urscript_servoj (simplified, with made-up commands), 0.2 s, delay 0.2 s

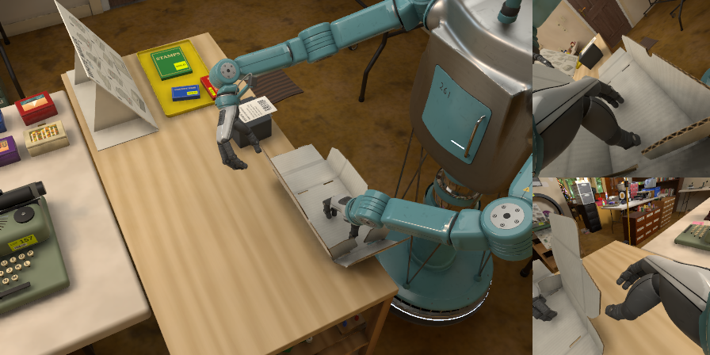R joints 67 26 -36 45 92 -76 -9, 621 -183 909, -38 61 -70, 90 43 -11, 46, tips 15 16 125, 21 77 126, 4 77 125. L joints 83 29 -106 89 -81 34 143, 465 38 784, 0 0 -100, -6 100 0, 70, tips 15 -4 124, 21 -89 126, 4 -89 125. Torso joints 277. Base. Camera 994 656 1899, -29 -58 -76, -89 45 -1
right: servoj([1.1733, 0.4451, -0.6245, 0.7826, 1.6016, -1.3188, -0.1523])
right: rq_move(133)
right: set_thumb([0.015, 0.016, 0.125])
right: set_index([0.021, 0.077, 0.126])
right: set_middle([0.004, 0.077, 0.125])
left: servoj([1.4501, 0.4989, -1.8419, 1.5462, -1.4186, 0.5996, 2.4958])
left: rq_move(69)
left: set_thumb([0.015, -0.004, 0.124])
left: set_index([0.021, -0.089, 0.126])
left: set_middle([0.004, -0.089, 0.125])
set_torso([0.277])
set_base([0.000, 0.000, 0.0000])

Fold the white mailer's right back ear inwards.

right: servoj([0.9973, 0.4639, -0.6282, 0.8146, 1.6513, -1.1366, 0.0302])
right: rq_move(134)
left: servoj([1.4317, 0.4914, -1.8412, 1.5250, -1.4150, 0.5936, 2.4759])
left: set_index([0.021, -0.090, 0.126])
left: set_middle([0.004, -0.090, 0.125])
set_base([0.000, 0.000, 0.0001])
